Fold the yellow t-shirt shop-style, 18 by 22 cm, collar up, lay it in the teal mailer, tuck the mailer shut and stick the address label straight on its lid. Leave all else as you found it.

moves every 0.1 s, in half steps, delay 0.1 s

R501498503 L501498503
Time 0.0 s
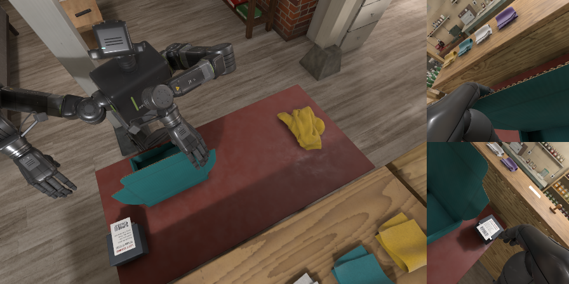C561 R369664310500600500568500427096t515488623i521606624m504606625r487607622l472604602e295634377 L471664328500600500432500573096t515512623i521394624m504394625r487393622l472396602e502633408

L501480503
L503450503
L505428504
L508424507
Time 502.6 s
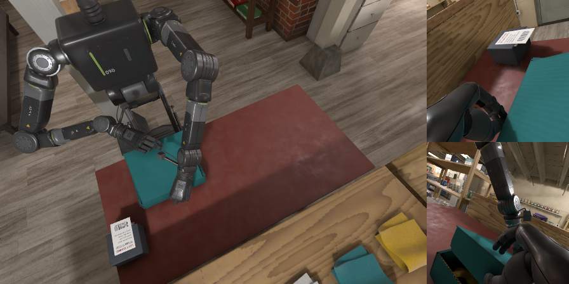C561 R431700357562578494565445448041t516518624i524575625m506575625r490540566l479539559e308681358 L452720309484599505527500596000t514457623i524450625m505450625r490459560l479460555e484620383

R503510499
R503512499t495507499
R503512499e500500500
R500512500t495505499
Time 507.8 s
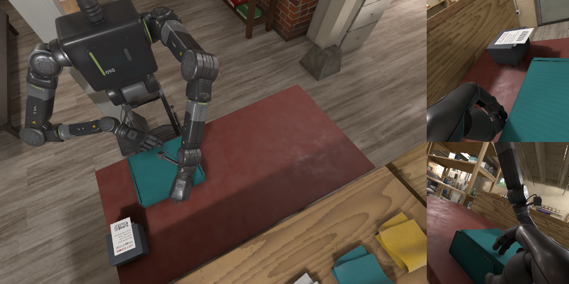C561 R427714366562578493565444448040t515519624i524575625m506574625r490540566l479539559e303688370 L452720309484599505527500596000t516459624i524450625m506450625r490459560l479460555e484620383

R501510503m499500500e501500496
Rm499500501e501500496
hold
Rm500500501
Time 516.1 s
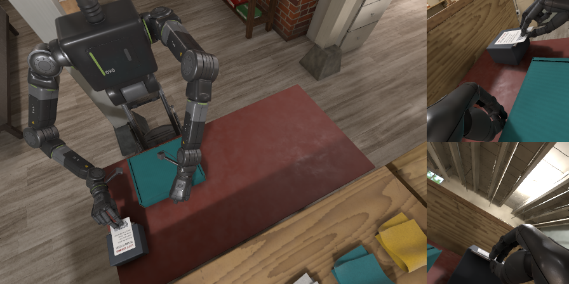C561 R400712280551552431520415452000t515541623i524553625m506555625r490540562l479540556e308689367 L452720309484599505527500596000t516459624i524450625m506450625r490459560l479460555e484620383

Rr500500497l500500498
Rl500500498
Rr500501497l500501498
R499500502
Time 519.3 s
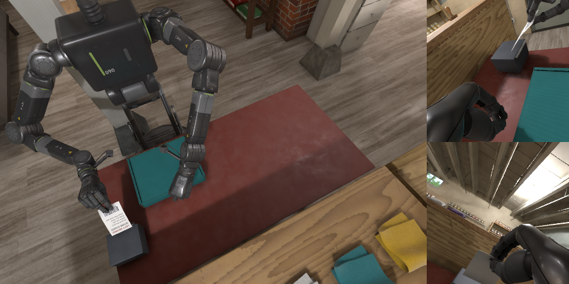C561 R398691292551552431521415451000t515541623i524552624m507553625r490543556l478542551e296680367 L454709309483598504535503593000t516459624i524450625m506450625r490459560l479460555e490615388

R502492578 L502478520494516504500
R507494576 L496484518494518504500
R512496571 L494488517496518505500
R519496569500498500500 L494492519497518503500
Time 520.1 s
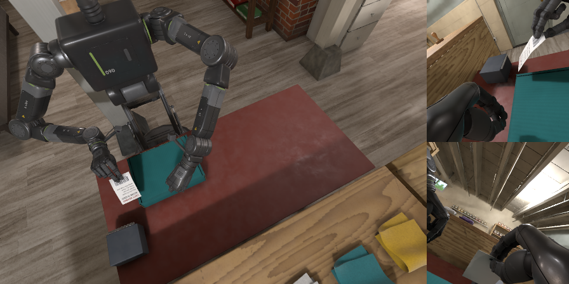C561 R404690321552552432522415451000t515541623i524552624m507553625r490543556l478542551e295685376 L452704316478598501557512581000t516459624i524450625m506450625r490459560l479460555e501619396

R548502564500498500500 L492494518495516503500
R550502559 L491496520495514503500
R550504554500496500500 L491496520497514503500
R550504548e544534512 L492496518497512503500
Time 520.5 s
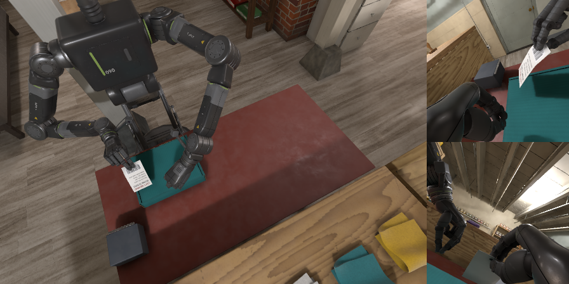C561 R412691331553552433522415451000t515541623i524552624m507553625r490543556l478542551e301692380 L451703319477597500564514576000t516459624i524450625m506450625r490459560l479460555e503620397

R547504543 L492498516497512503500
R546504538 L494498513
R547504536
R548506535500498500500 L499498502500502500500
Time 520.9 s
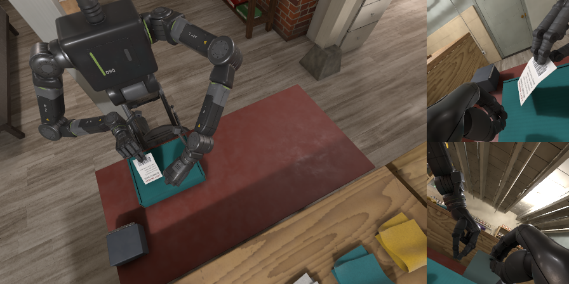C561 R423692340553552434523415452000t515541623i524552624m507553625r490543556l478542551e313700384 L449703322476597500568517571000t516459624i524450625m506450625r490459560l479460555e505622399

R548506533
R547506530e547520511
R544506527
R528504518
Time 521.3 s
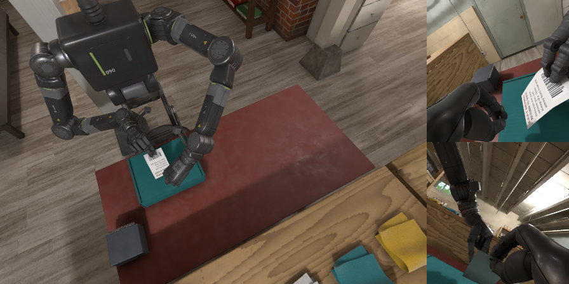C561 R432693345554552434523415452000t515541623i524552624m507553625r490543556l478542551e322704387 L450703322476597501569517571000t516459624i524450625m506450625r490459560l479460555e505622399

R511502510
hold
hold
hold
hold
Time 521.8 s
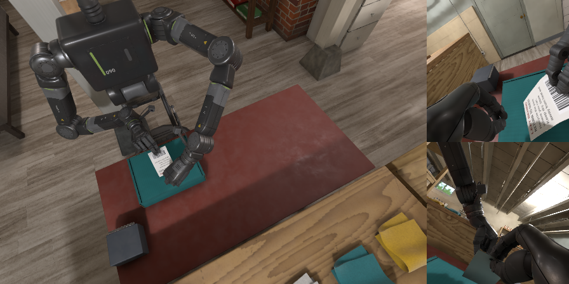C561 R433694347554552434523415452000t515541623i524552624m507553625r490543556l478542551e323704387 L450703322476597501569517571000t516459624i524450625m506450625r490459560l479460555e505622399

hold
R498500499 L497500501
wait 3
R499500496
R502502492500502500500
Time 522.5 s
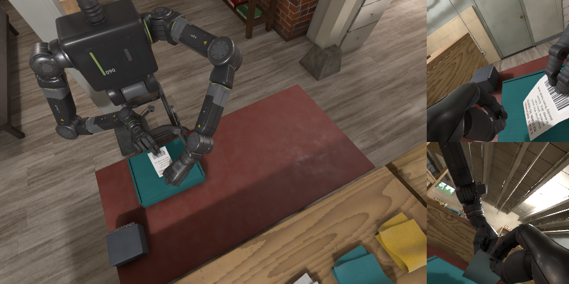C561 R433694346554552434523416452000t515541623i524552624m507553625r490543556l478542551e323704387 L449703322476597501569517571000t516459624i524450625m506450625r490459560l479460555e505622399

R504502487501504498500
R504502487501506498500
R504502487501506498500
R503502490501506498500
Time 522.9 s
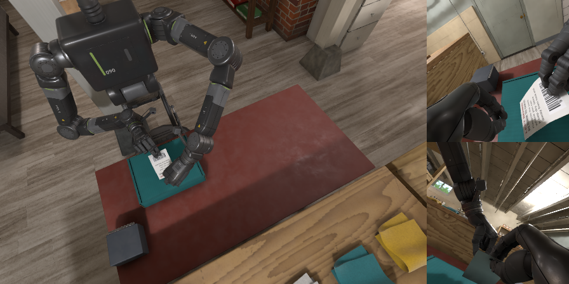C561 R434695343552552433521416451000t515541623i524552624m507553625r490543556l478542551e325705387 L449703322476597501569517571000t516459624i524450625m506450625r490459560l479460555e505622399

R502500494
hold
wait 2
R499502502
R499508502
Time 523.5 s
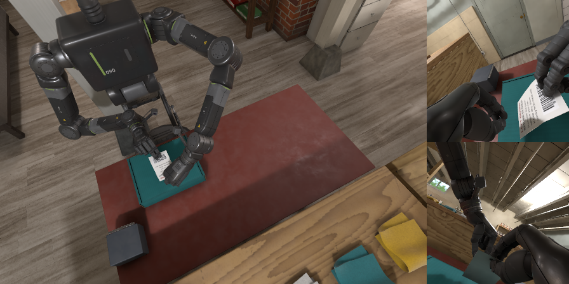C561 R434695342551552432520416450000t515541623i524552624m507553625r490543556l478542551e326705388 L449703322476597501569517571000t516459624i524450625m506450625r490459560l479460555e505622399

R499512502
R499512504
R498510508
R494510511
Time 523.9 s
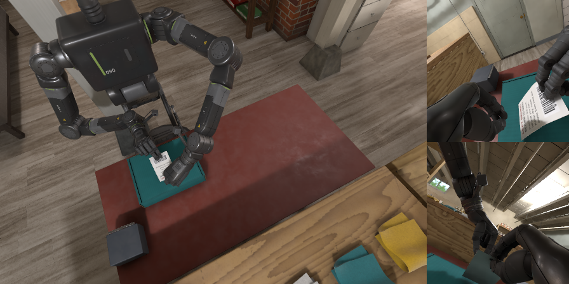C561 R434697343551552432520415450000t515541623i524552624m507553625r490543556l478542551e326705388 L449703322476597501569517571000t516459624i524450625m506450625r490459560l479460555e505622399

R494510513
R494512513 L497498501
R494512511 L492500506
R494512511 L486502512
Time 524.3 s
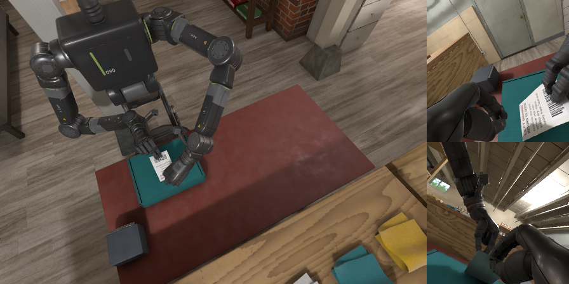C561 R434699345552552432520416450000t515541623i524552624m507553625r490543556l478542551e325705390 L449703322476597501569517571000t516459624i524450625m506450625r490459560l479460555e505622399

R495514509 L482504517
R495514509 L481506519
R496514507 L479508520
R498512508 L479510520
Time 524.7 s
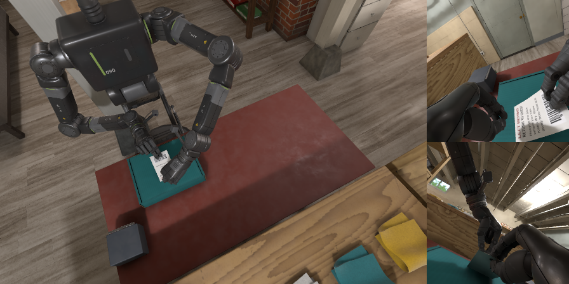C561 R433702346551552432520415450000t515541623i524552624m507553625r490543556l478542551e324705391 L447704324476597501569517571000t516459624i524450625m506450625r490459560l479460555e505622399

R498512506 L479510518
R498512506 L479512518
R498512506e497498495 L482512517
R499510504 L484510516
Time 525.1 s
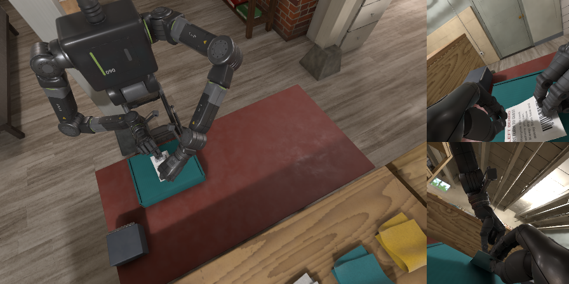C561 R432705347551552432520415450000t515541623i524552624m507553625r490543556l478542551e323705392 L442707328476597501569517571000t516459624i524450625m506450625r490459560l479460555e505622399

R497506501 L491504510
hold
L499498502
hold
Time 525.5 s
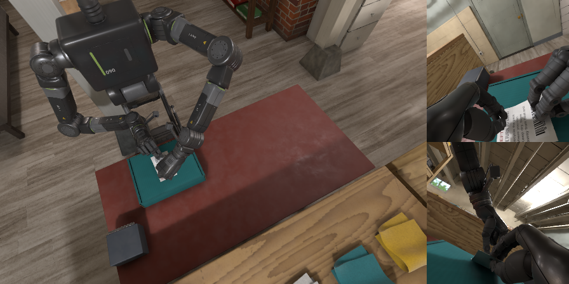C561 R432707348552552432520415450000t515541623i524552624m507553625r490543556l478542551e323705391 L441708330476597501569517571000t516459624i524450625m506450625r490459560l479460555e504622399

Ri499495498m499494497
L500502500
L500506500
L500510500
L499512502
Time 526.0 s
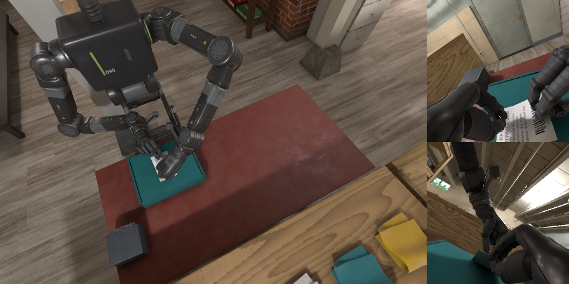C561 R432707348551552432520416450000t516541623i524552625m507553625r490543556l478542551e323705391 L441709330476597501569517571000t516459624i524450625m506450625r490459560l479460555e505623399

L499514502
L499514502
L500514500
L500514500
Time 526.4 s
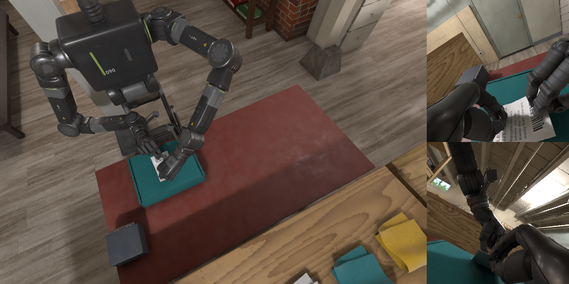C561 R432707348551552432520416450000t515541623i524552625m507553625r490543556l478542551e323705391 L441712330476597501569517571000t516459624i524450625m506450625r490459560l479460555e504625398

L500510500
Lt502486494i498508497m499506497
Lt503474488i496513494m499512494r500500499l500500499
Lt504468483i495516492m498514492r500499498l500499498
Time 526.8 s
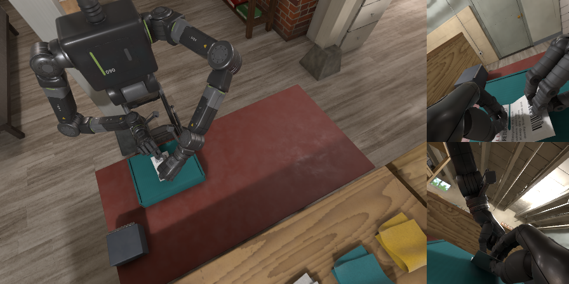C561 R432707348551552432520415450000t515541624i524552625m507553625r490543556l478542551e323705391 L440712330476597500569517571000t516457623i524451625m506451624r490459560l479460555e504626398

Lt504471484r500499497
Rt500507498i499496499m499495498 Ll501499498
Rt500502499i500499499m500498499 Lr499499498l500499498
R499496502t500499500i500501500m500501500 Lr499499498
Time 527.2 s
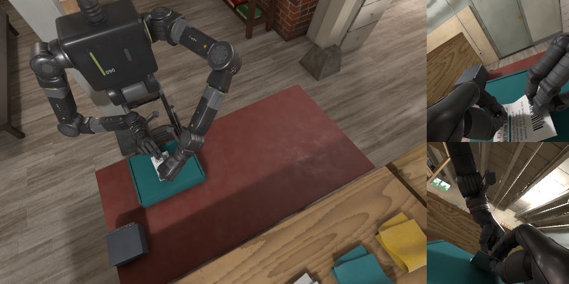C561 R432707348552552432520415450000t515541624i524552625m506553625r490543556l478542551e323705391 L441713330476597500569517571000t516453622i524450625m506454622r490458558l479459553e504626398

Rt500499500i500502500m500502500
R500494500t500498500i500502500m500503500 Lt503477488i495515493m499509495r500499498l500499498
R500494500t500498500i500503500m500503500 Lt501485492i497510495m499505497r500499498
R499494502t500494500i500506500m500507500r500499501l500499501 Lt500494496i498506498m499501500r500499498l500499498
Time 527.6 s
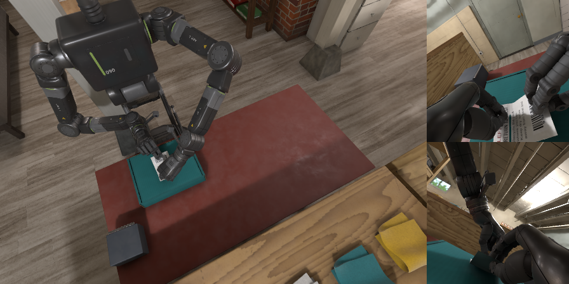C561 R432706348552552432520416450001t515539624i524554624m506555625r490543556l478542551e323705391 L441713330476597500569517571000t516453622i525450625m505454622r490457556l478458551e504626398

R497494510t500492500i500507501r500499502l500500503 Lt499503500i499501500m500497502r500499498l500499498
R492494516t500492500m500505500r500498506l500499504 Lt498505501i499500501m500496503r500500501l500501501
R490494524t500495500r500499504l501498506 Lr500501503l501502503
R487494527i500501500r500498506 Lt499502500r500502504l501502504
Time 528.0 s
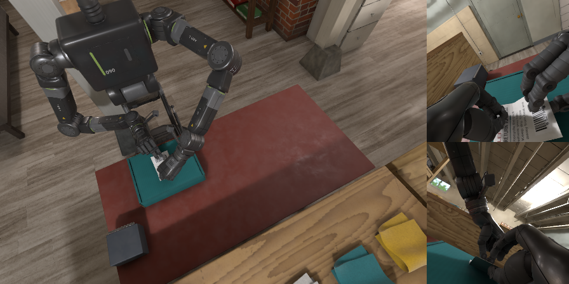C561 R431706349551552432519415450018t515529625i524561625m506561625r490541560l478541554e322705392 L441713330476597500569517571000t516457622i525449626m505454622r490456555l477457550e504626398

R485494527t501500499i500501500r500499505l501499502 Lt499496498i499504498m500499501r500502504l501502504
R482494522l500500502 L501506503t501483492i497509495m499505497
R484494518t501501499 Lt503472485i495515492m499511494r500500501l501500500
R484496516t500501500r500500501 Lt504472486r500499498
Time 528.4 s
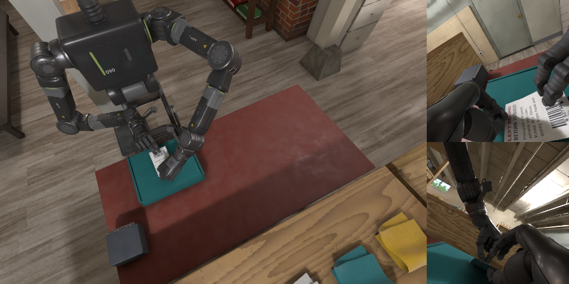C561 R429705354552552432520415450019t515528624i524562625m506562625r490540565l478540558e319705395 L441713330476597500569517571000t515455621i524452625m504455622r490459559l478460554e504626398

R491496510t500502500 Ll500499498
Rt500502501l501499501 Li496516492r500499498
Lt503474486i496518491r500499498l500499499
Rt500502501 Lt502478488i496516493m498507496r500499498l500499498
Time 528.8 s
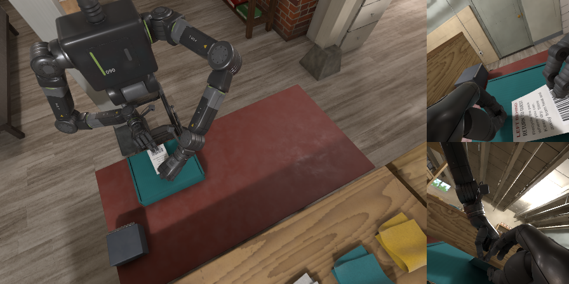C561 R427704355552552432520415450017t515530624i524562625m506562625r490540566l478539559e318705396 L441713330476597500569517571000t517453621i523449626m506456622r490457557l478459552e504626398

Lt500486492i498511495m498504498r500499498
Lt498495497i498506498m498500501r499499498l500499498
Rt499500500 Lt497504500i497499500m499496503r499499498l500499498
R500498500t499501499i500495500m500496500 L502496501t498507502i499498501m501494504r499500500l501500500
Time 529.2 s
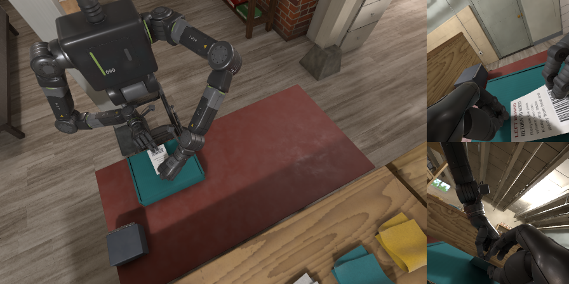C561 R427704355552552432519415450015t516532625i524562625m506562625r490540566l479539560e318705396 L441713330476597500569517571000t516452620i526450625m504456621r490456555l478458550e504626398

L504484501t498506501m500494504r500501503l501501502
Rt500501500i500495500m500496500 L505472497r500502504l501502504
Rt500499500i500495500m500495500 L507464492r500502504l501502504
Ri500495500 L513466487r500501503
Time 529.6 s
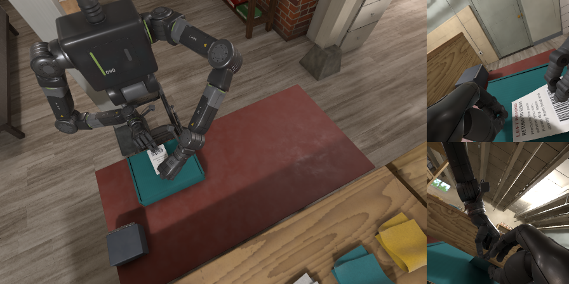C561 R427704355551552432520415450010t515532624i524557625m506558625r490540566l479539560e318705396 L442710330476597501569517571000t516455621i525448626m505455623r490458558l478459552e505623399

Ri500495500m500495500 L518470483t498504501
Ri500496500m500495500 L524476478i499501500l500500501
Rt500504499i499499499m500499499 L526480477
Rt501508498i499498498m499499498r500501498l500501498 L523486480
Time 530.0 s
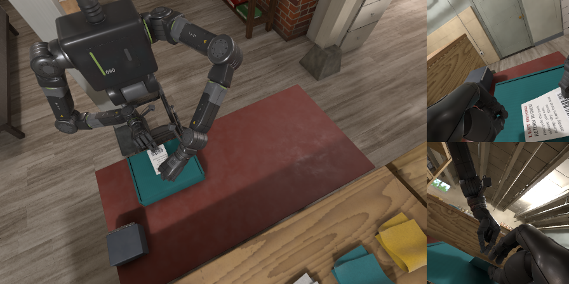C561 R427704355552552432520415450005t515531624i524552626m507552625r490540566l479539560e318705396 L445704326476597501569517571000t516456621i525448626m505454624r490458560l478460554e505621399

Rt501512497i499497498m499498498r500500497l501500497
Ri499497499l501500497 Li500501500
Ri499497499r500500497l501501497
Ri499496499m500497499r500500497l501500498 L500498500i500501500
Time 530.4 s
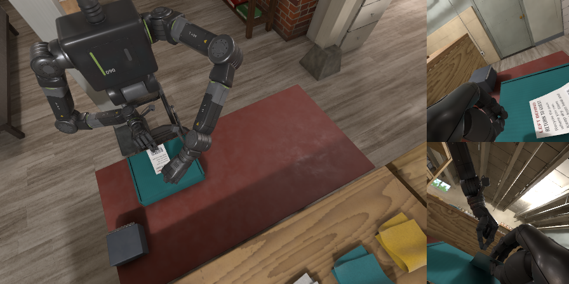C561 R427704355551552432520416450000t515539623i523551624m506551624r490540563l479539557e318705396 L448703324476597501569517571000t515458621i525449626m504451625r490458560l478460554e505621399

Rl500500498 L500498500i499501500
R501490498i499496499r500500497l500500498 Lt499499500i499502499m500501499r500500501l501500501
R504480495t501506498i499495498l500500498 Lt500494498i498504498m500503498r500500499l501500500
R505472491t501507498m500497499r500501497l500501498 Lt499500501i500501500m500501500r500500498l501499498
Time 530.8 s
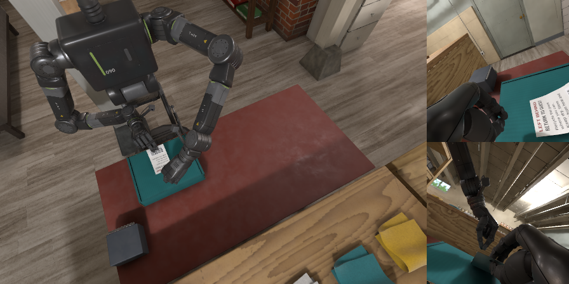C561 R427703355551552432520415450000t515538623i523550625m506551624r490540560l479540554e318705395 L448703324476597501569517571000t514458621i524450625m504451625r490458560l478460555e505621399

R508472488l500501498 Li500501500r500500499l500500499
R509472484r500501498
R510474482i499496499m500496498r500501498l500501499 Li499502499r500500501
R511476478l500501499 Lm501501499l501500501
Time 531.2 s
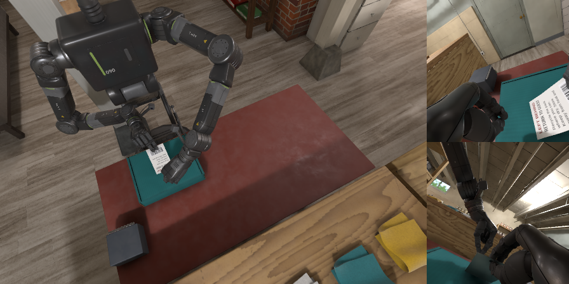C561 R429698353551552432520415450000t515538623i523549624m506551624r490541557l478541552e321705394 L448703324476597501569517571000t514458622i524450626m504451626r490458559l478460554e505621399

R513480475r500501499 Lr500500501
R513484475 Lt499499500
R513490475498502499500e517500480
R512496477t500508498i499495498r499501500
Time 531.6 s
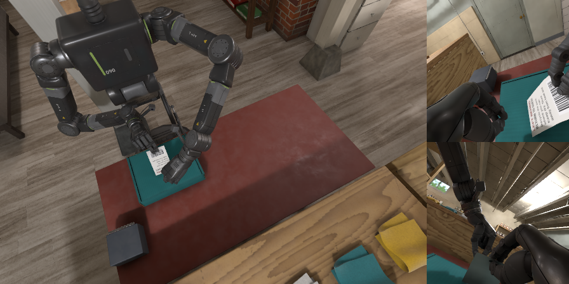C561 R431695348551552432520416450000t516538623i523549625m506550624r490542556l478542551e324705391 L448703324476597501569517571000t514458622i524450625m505450625r490458560l479460555e505621399

R511496478
R507498485
hold
hold
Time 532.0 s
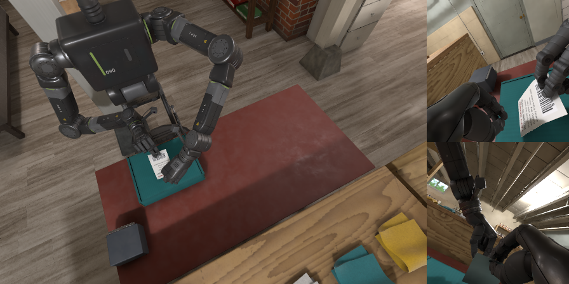C561 R433695344551551431519415451000t515538623i524549625m506550624r490543556l478542551e326705389 L448703324476597501569517571000t514458622i524450625m505450625r490458560l479460555e505621399

hold
hold
hold
R500500500503498499500
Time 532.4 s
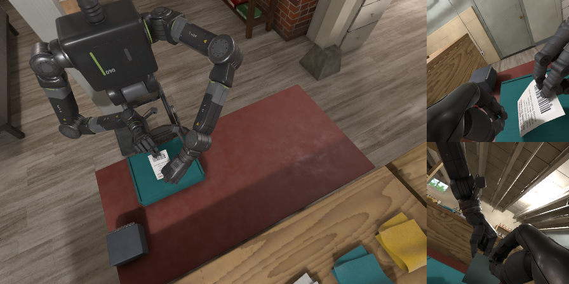C561 R433695344551551431519415451000t515538623i524549625m506550624r490543556l478542551e326705389 L448703324476597501569517571000t514458622i524450625m505450625r490458560l479460555e505621399

R502500501504498495500
R503500499504496493500t501509497i498495498
R503500499502496492500
R501504498
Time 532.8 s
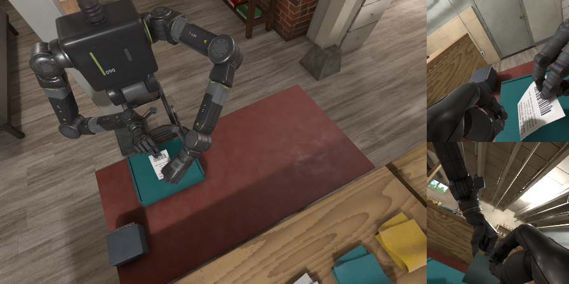C561 R434695344554551433517416449000t515538623i523549625m506550624r490543556l478542551e325705388 L448703324476597501569517571000t514458622i524450625m505450625r490458560l479460555e505621399

R500508500
R498512506
R497512510
R494512513
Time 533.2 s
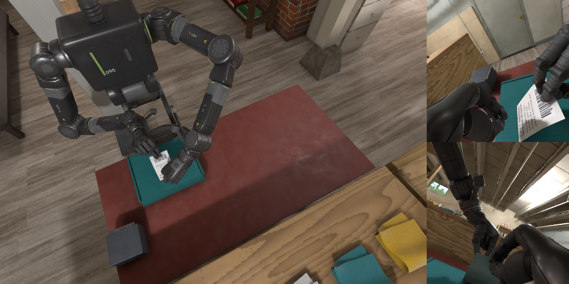C561 R434697344555551434516416449000t515538623i523549625m506550624r490543556l478542551e325705389 L448703324476597501569517571000t514458622i524450625m505450625r490458560l479460555e505621399

R494512513 L497498501
R493512515 L494500506
R494514513 L487502513t499500500
R494514513 L484506518
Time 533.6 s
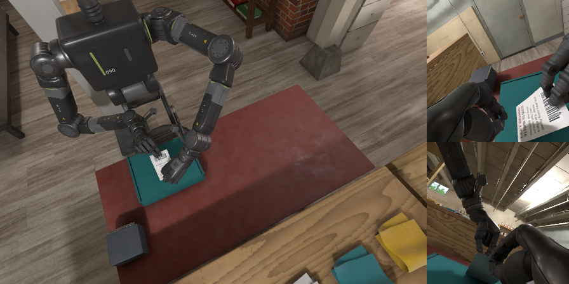C561 R433700347555551434516416449000t515538623i523549625m506550624r490543556l478542551e323705391 L447704325476597501569517571000t514458622i524450625m505450625r490458560l479460555e505621399

R494516511 L481506519
R495516509 L481508519
R496516507 L481510519
R496514507 L481512519
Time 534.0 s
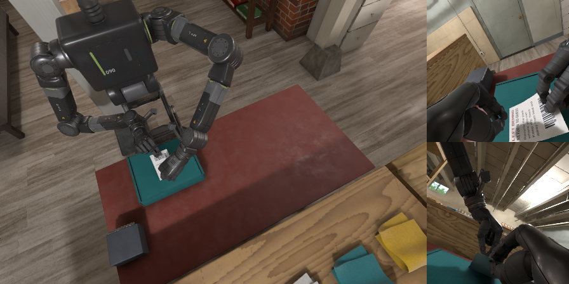C561 R432703348555551434516416449000t515538623i523549625m506550624r490543556l478542551e322705392 L443705329476597501569517571000t514458622i524450625m505450625r490458560l479460555e505621400

R498514508 L483512520
R498514506 L486510518
R499512504 L489510515
R499506502 L492506510
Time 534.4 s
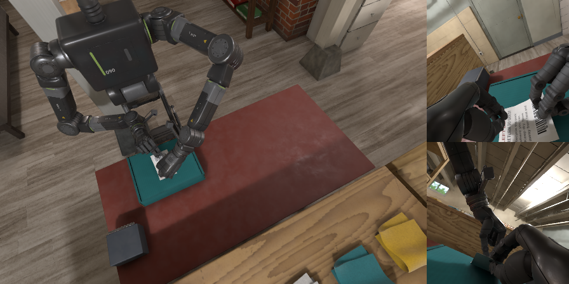C561 R432706349555551434516415449000t515538623i523549625m506550624r490543556l478542551e322705393 L441708332476597501569517571000t514458622i524450625m505450625r490458560l479460555e505621400

hold
hold
hold
L500502500
L500508500
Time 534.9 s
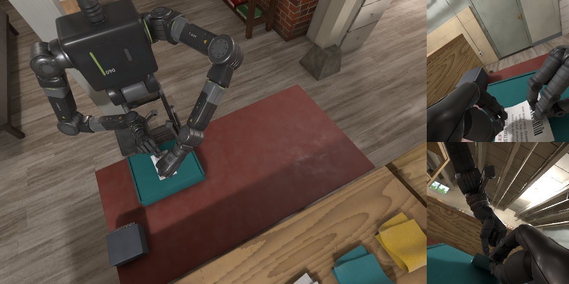C561 R432706349555551434516416449000t515538623i523549625m506550624r490543556l478542551e322705393 L440708332476597501569517571000t514458622i524450625m505450625r490458560l479460555e505621399

L499512502
L499514502
L500514500
L500514500
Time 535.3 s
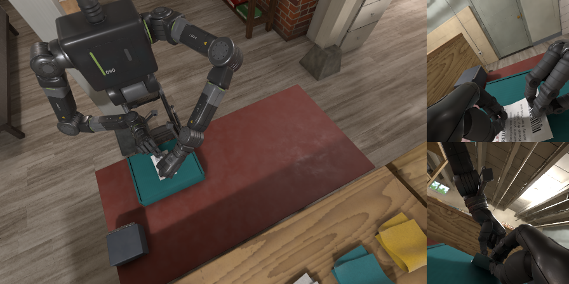C561 R432706349555551434516416449000t515538623i523549625m506550624r490543556l478542551e322705393 L440711332476597501569517571000t514458622i524450625m505450625r490458560l479460555e505624399

L498512499
L499512502m500501500
hold
hold
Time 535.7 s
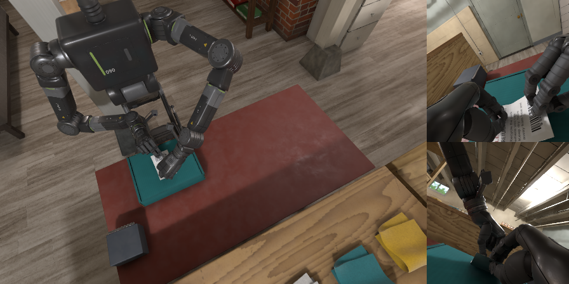C561 R432706349555551434516415449000t515538623i523549625m506550624r490543556l478542551e322705393 L440712332476597500569517571000t514458623i524450625m505451624r490458560l479460555e505625399

Rt501506498i499496498m500497499 Lm499499501
Rt500502500i500499500m500499500
Rt500499500i500501500m500501500 L501510503t500500499
Rt500499500i500501500
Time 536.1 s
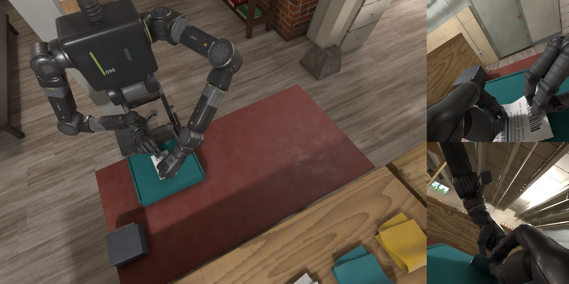C561 R432706349555551434516415449000t515538624i523550625m507551624r490543556l478542551e322705393 L440712332476597500569517571000t514458623i524450625m505451624r490458560l479460555e505625399

Rt500498500i500502500m500502500
Rt500498500i500503500m500503500
Rt500494500i500508500m500508500r500499501l500499501
Rt500490500i500513500m500511500r500499504l500500503 Lm500499501
